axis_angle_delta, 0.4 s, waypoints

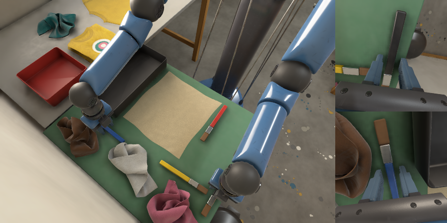R 668 -206 817, 0 1 -100, -100 -1 0, 35. L 597 258 815, 0 1 -100, -2 100 1, 35. Base. Camera 763 158 1503, -38 -28 -88, -60 80 1

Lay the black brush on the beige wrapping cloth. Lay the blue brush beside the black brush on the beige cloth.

right position: 0.0 0.0 0.0; gripper: 3.1
left position: 0.0 0.0 -0.1; gripper: 2.7
base: 0.0 0.0 0.0
